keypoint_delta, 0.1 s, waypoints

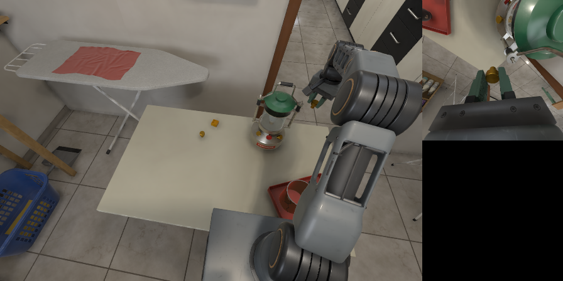R 397 525 539, 0 100 0, -67 0 75, 25. Base. Camera 812, 0 83 56, 100 0 0

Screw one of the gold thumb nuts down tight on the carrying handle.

R464469519485500518515500478 B500500500
